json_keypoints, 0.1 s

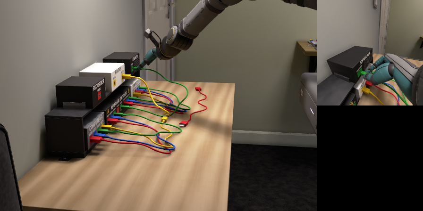R 645 -380 890, 73 -3 -68, 2 -100 7, 0, tips 14 32 104, 13 48 106, 5 38 53. Base. Camera 334 1009 1165, 17 -95 -28, -98 -17 -1
{"arm": {"points": [557.1, -376.3, 972.3, 644.5, -370.1, 889.7, 644.9, -390.0, 891.1], "thumb": [13.9, 32.3, 103.6], "index": [13.3, 47.8, 106.0], "middle": [5.5, 37.6, 53.0]}, "base": [0.0, 0.0, 0.000]}

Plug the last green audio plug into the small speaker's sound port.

{"arm": {"points": [564.4, -372.9, 972.3, 651.9, -366.1, 889.9, 652.4, -386.0, 891.2], "thumb": [18.0, 62.6, 85.9], "index": [20.4, 14.5, 85.0], "middle": [5.4, 37.5, 52.8]}, "base": [0.1, 0.0, 0.000]}
